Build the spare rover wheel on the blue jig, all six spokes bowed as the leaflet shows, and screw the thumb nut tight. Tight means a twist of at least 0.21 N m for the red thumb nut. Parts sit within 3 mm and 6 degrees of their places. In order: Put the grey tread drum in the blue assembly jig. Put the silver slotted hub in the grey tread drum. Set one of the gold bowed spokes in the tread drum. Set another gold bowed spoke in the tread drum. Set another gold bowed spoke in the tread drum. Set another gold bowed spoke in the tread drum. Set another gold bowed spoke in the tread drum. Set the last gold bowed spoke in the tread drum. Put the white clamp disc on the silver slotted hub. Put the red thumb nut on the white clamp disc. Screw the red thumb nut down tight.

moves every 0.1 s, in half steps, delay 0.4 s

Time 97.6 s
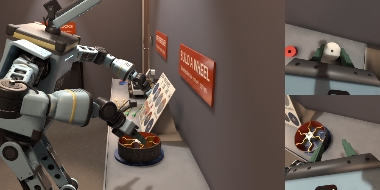C515 R498619532555570545564500423060e404559467 L528648746561579506509500400051e426566750

L418476435500508500500
L423478428500508500500
L429478419500508500500
L442480410500508500500
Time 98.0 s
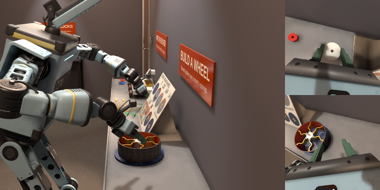C515 R498619532555570545564500423060e404559467 L511640734562579504505501400051e411562756

L456482402500508500500
L471486396500508502500e538506494
L484488394500508502500
L496488393500508500500
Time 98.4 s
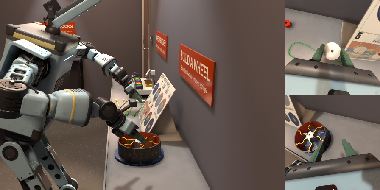C515 R498619532555570545564500423060e404559467 L494635715562578500499501400051e405560758

L503492392500508500500
L507494393498508500500
L509492393498506500500e591526448
L507492393500506500500e593522438
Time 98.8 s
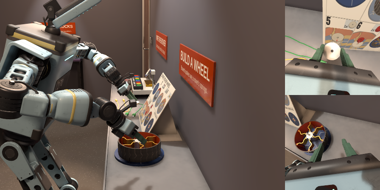C515 R498619532555570545563500423060e404559467 L491632692561579496493501400051e416563754

L507492391500508500500e588524433
L509492391500508500500e584524424
L509492393500506500500e579522419
L509490393500506500500e572518413
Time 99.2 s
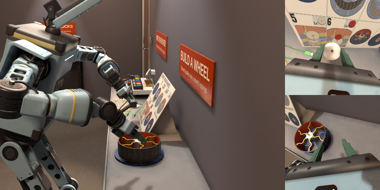C515 R498619532555571545563500423060e404559467 L492630671562579493488500401051e436569743

L507492393500508500500e564516410
L507492393500508500500e557512406
L507492393498506500500e549510404
L507492391498506500500e541508403
